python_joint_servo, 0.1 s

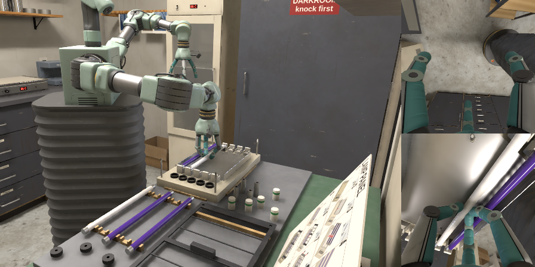R joints 86 43 -98 112 -126 96 72, 455 -197 917, 1 1 -100, -84 54 -1, 8, tips 0 -18 145, 2 7 145, -7 6 142. L joints -21 126 24 112 -86 92 -85, 393 378 1141, 0 0 -100, 0 -100 0, 142, tips 0 82 147, 71 -41 147, -71 -41 147. Torso joints 400. Base. Camera 309 -1301 1359, 10 95 -30, 99 -10 2
right.servo_j([1.499, 0.757, -1.709, 1.950, -2.207, 1.679, 1.265])
right.gripper.move(0.008)
right.move_thumb(0.000, -0.018, 0.145)
right.move_index(0.002, 0.007, 0.145)
right.move_middle(-0.007, 0.006, 0.142)
left.servo_j([-0.369, 2.201, 0.427, 1.955, -1.507, 1.609, -1.476])
left.gripper.move(0.142)
left.move_thumb(0.000, 0.082, 0.147)
left.move_index(0.071, -0.041, 0.147)
left.move_middle(-0.071, -0.041, 0.147)
torso.move(0.400)
base.move(0.000, 0.000, 0.000)

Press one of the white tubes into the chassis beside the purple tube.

right.servo_j([1.496, 0.755, -1.712, 1.944, -2.201, 1.680, 1.258])
right.gripper.move(0.027)
right.move_thumb(0.000, 0.011, 0.127)
right.move_index(-0.027, -0.016, 0.112)
right.move_middle(0.019, -0.011, 0.119)
left.servo_j([-0.368, 2.202, 0.428, 1.955, -1.506, 1.611, -1.477])
